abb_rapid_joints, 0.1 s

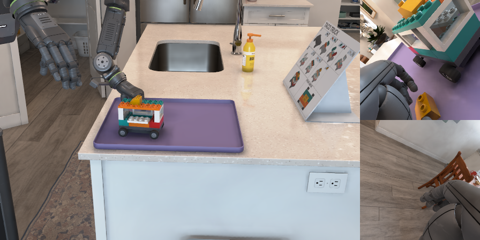R joints 120 28 -118 101 -103 61 -103, 576 -81 339, 0 0 -100, 100 0 0, 81, tips 13 -10 103, 18 89 104, 3 90 105, -11 90 102, -24 88 86. L joints 5 91 -83 122 131 52 -42, 263 410 20, 20 4 -98, -96 -18 -21, 25, tips 13 -13 90, 13 -65 91, 6 -37 62, -8 -34 55, -18 -33 50. Torso joints 909. Base. Camera 1247 -535 588, -59 70 -40, 76 64 1
T_ROB_R: MoveAbsJ [120.1,28.4,-118.0,100.7,-103.3,60.8,-102.8], vmax, fine, tool0;
T_ROB_R: g_MoveTo 80.6;
T_ROB_R: Set_thumb [12.6,-10.4,103.3];
T_ROB_R: Set_index [17.7,89.0,104.3];
T_ROB_R: Set_middle [3.3,89.6,105.3];
T_ROB_R: Set_ring [-10.5,89.9,102.2];
T_ROB_R: Set_little [-23.7,87.8,85.8];
T_ROB_L: MoveAbsJ [4.6,91.4,-82.8,121.5,131.4,52.2,-42.0], vmax, fine, tool0;
T_ROB_L: g_MoveTo 25.3;
T_ROB_L: Set_thumb [13.3,-13.0,90.4];
T_ROB_L: Set_index [13.2,-65.3,91.3];
T_ROB_L: Set_middle [5.6,-36.5,62.1];
T_ROB_L: Set_ring [-8.5,-34.2,55.4];
T_ROB_L: Set_little [-17.6,-33.3,50.0];
Set_torso [909.2];
Set_base [0.0,0.0,0.0];

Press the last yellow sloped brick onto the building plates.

T_ROB_L: MoveAbsJ [4.5,90.2,-82.8,120.1,131.1,51.9,-41.7], vmax, fine, tool0;
T_ROB_L: g_MoveTo 25.0;
T_ROB_L: Set_thumb [13.2,-12.8,90.4];
T_ROB_L: Set_index [13.4,-65.2,90.9];
T_ROB_L: Set_middle [5.6,-36.6,62.2];
T_ROB_L: Set_ring [-8.9,-34.8,54.7];
T_ROB_L: Set_little [-17.2,-33.3,50.0];
Set_base [0.1,-0.1,0.0];
